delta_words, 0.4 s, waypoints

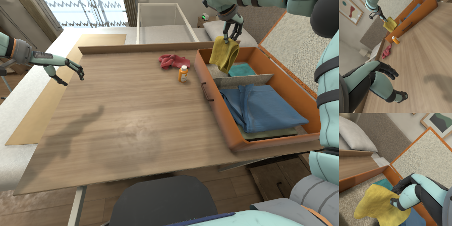R 261 228 533, 12 99 7, 95 -14 29, 6, tips 7 32 102, 18 48 104, 4 52 105. L -354 296 336, 3 100 2, -80 4 -60, 44, tips 12 -11 105, 18 -67 106, 4 -68 105. Base. Head -9 46. Camera 430, 2 84 55, 100 -3 0

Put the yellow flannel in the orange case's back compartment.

R right 3 down 33 away 3 cw 5 close 5t507511496i500494498m500495498 L right 0t500500500i500500500m500500500 B500500500
